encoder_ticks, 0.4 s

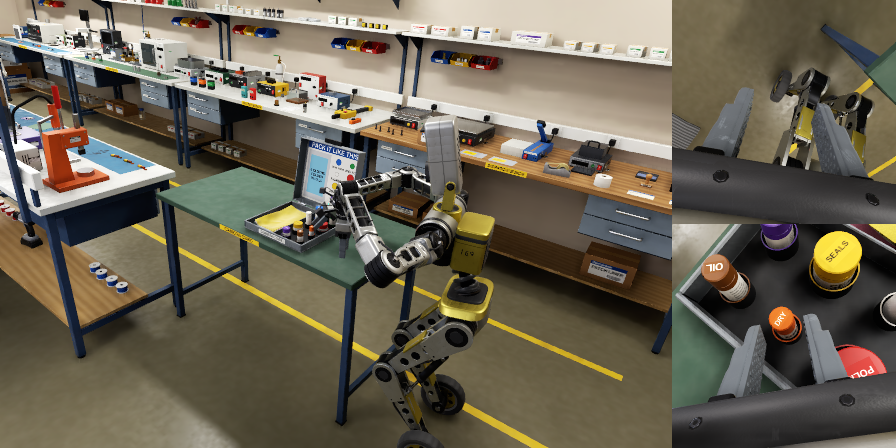R joints 90 36 -97 87 76 -44 21, 609 -94 78, 54 39 -75, 59 -81 1, 33. L joints 146 79 -109 120 118 -115 61, 291 339 251, 0 0 -100, 26 -97 0, 51. Torso joints 317. Base. Camera -232 1607 1019, 36 -82 -44, -90 -42 5
3075,2463,944,3040,2915,1552,2289,33,3705,2944,806,3412,3392,738,2739,51,317,0,0,2048

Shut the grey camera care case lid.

3153,2538,943,3170,2919,1473,2378,44,3705,2943,806,3412,3393,738,2739,51,316,0,0,2048
